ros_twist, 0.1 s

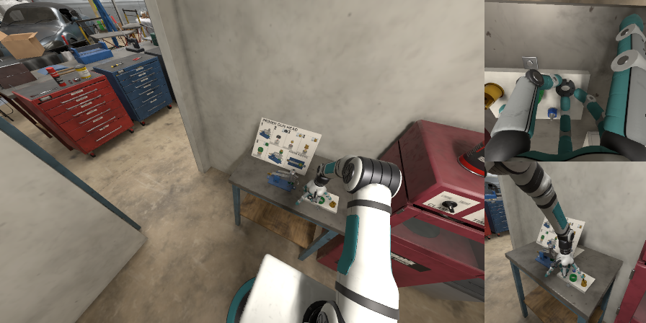R 661 84 31, 0 0 -100, 80 60 0, 30, tips 0 -22 146, 105 -34 136, 14 19 146, -14 19 146, -105 -34 136. Base. Camera 14 224 922, 59 31 -74, 46 -89 0

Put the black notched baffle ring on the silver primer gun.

twist: {linear: {x: 0.001, y: 0.009, z: 0.122}, angular: {x: 0.01, y: -0.03, z: 0.04}}
gripper: {position: 0.015}
thumb: {thumb_x: 0.000, thumb_y: 0.000, thumb_z: 0.000}
index: {index_x: -0.021, index_y: 0.004, index_z: 0.012}
middle: {middle_x: 0.000, middle_y: 0.000, middle_z: 0.000}
ring: {ring_x: 0.000, ring_y: 0.000, ring_z: 0.000}
little: {little_x: -0.011, little_y: -0.004, little_z: -0.006}
cmd_vel: {linear: {x: 0.000, y: 0.000}, angular: {z: 0.00}}
